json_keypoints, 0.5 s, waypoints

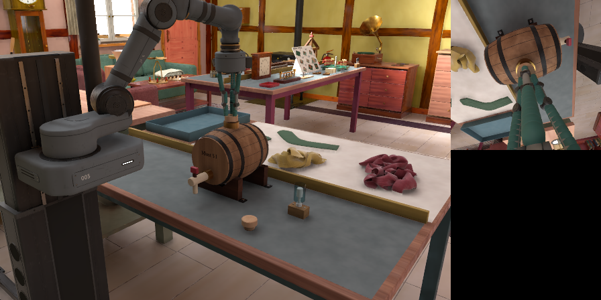R 196 516 1074, 2 1 -100, 40 -91 0, 20. Base. Camera 993 -514 1382, -59 74 -32, 78 62 0
{"arm": {"points": [194.1, 514.3, 1193.5, 187.8, 534.2, 1073.6, 204.1, 497.3, 1073.4]}, "base": [0.0, 0.0, 0.000]}

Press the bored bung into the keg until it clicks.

{"arm": {"points": [194.8, 516.1, 1174.0, 187.9, 534.2, 1053.9, 204.1, 497.3, 1054.1]}, "base": [-0.1, 0.0, 0.000]}
